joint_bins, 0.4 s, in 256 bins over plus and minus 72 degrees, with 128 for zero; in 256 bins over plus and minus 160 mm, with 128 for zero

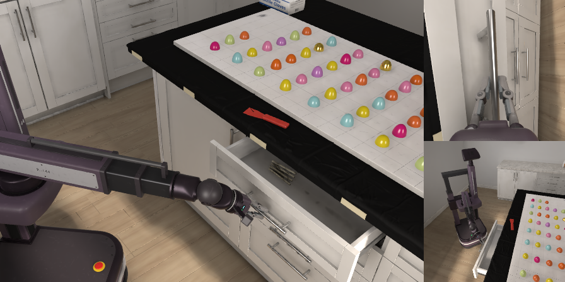R joints 9 82 71 31 -41 -146, 830 -61 795, 79 21 -57, -44 -44 -78, 11. Torso joints 406. Camera 771 -964 1785, -8 78 -62, 99 11 0

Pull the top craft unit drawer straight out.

138 112 113 136 123 116 0 128
